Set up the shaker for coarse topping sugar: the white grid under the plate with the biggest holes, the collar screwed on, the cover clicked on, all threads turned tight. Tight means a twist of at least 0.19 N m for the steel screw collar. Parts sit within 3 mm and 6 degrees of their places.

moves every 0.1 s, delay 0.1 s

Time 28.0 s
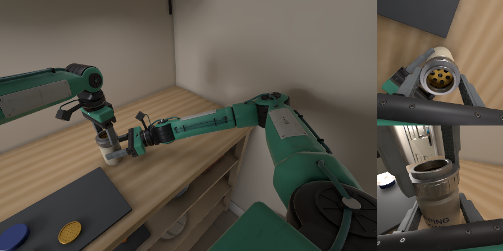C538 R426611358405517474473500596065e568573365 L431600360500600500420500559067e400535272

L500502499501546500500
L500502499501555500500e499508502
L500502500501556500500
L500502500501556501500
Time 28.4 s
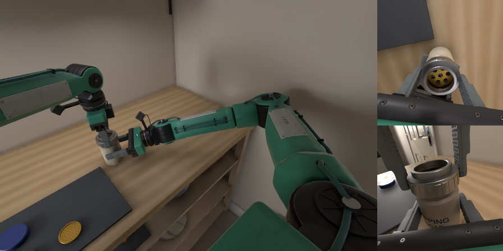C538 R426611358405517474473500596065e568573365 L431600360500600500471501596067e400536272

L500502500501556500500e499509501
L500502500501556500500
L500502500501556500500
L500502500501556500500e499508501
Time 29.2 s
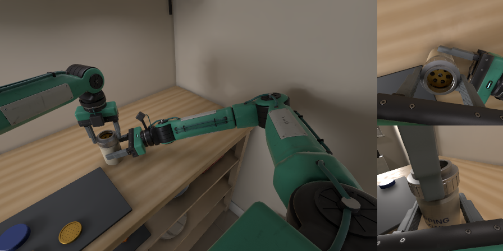C538 R426611358405517474473500596065e568574364 L431601359499600499598501520067e398542272

L501502499501556499500
L501502499501556500500e500507502
L501502499501556500500
L501502499500556499500e500506500
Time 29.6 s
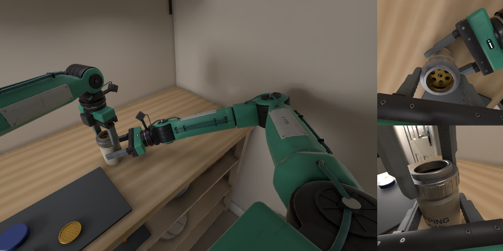C538 R426611358405517474473500596065e568573364 L431600359499600500581500441067e398544272

L501502498500556499500
L501502498501557500500
L501502498500557500500e500506500
L501502498500556500500
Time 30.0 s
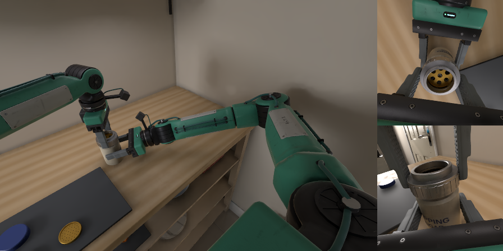C538 R426611358405517474473500596065e568573364 L431601359499600500511500401067e397546272

L501502498500556500500
R500502499 L500502498500556500500e501507502
L500502498500556500500
L500502498500556500500e501504501
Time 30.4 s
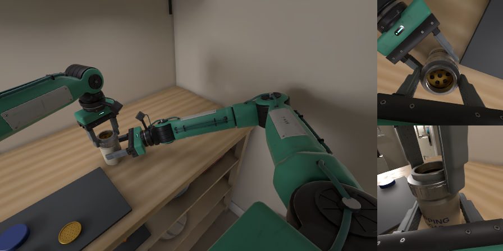C538 R426611358405517474473500596065e568573364 L431601359500600500434500425067e397547272

L500502498500556500500
L500502498500556500500e501505501
L499502498500552500513
L499502498500533500500
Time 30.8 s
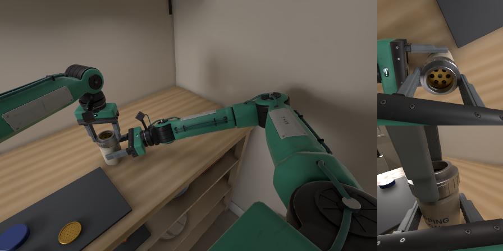C538 R426611358405517474473500596065e568573364 L431601359500600500400500497071e397549272

hold
hold
L500499499500497500500
L500500499500479500500e502499500
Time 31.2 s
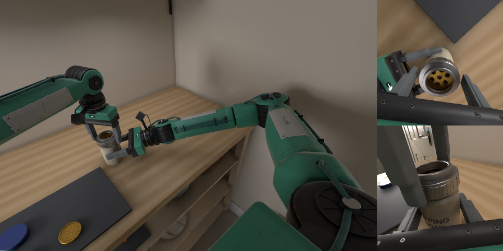C538 R426611358405517474473500596065e568573364 L431602359500600500401500516080e397550272

L500500499500459500500
L500499498500450500500e503497502
L500498498500448500500
L500498499501447500500
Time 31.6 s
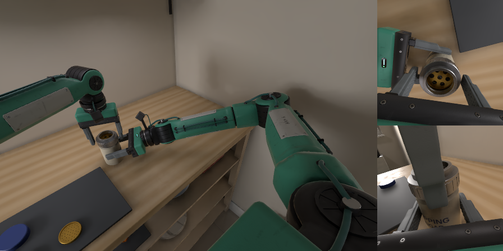C538 R426611358405517474473500596065e568573364 L431602359500600500409500458080e397548272

L500499499500448500500e503497501
L500499498500448500500
L500498498500448500500
L500500499500448499500e502498500
